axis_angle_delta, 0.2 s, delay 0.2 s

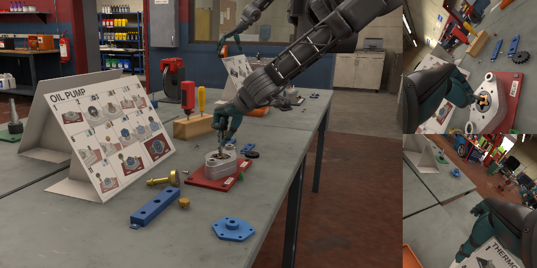R 356 -418 309, 0 0 -100, 100 0 0, 96, tips 15 -12 123, 21 106 124, 4 106 125, -13 107 122. L 375 476 107, 27 1 -96, -53 83 -14, 0, tips 15 -36 124, 16 -55 126, 7 -45 63, -10 -43 55. Base. Camera 363 1449 417, 7 -95 -29, -100 -8 1

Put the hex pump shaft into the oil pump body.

right position: 0.0 0.0 0.0
left position: 0.0 0.0 -0.6; rotation: 0.27 -0.19 -0.94 0.1; thumb: 0.3 -1.6 -0.6; index: 0.3 1.7 -0.7; ring: 0.0 0.0 0.0
base: 0.0 0.0 0.0
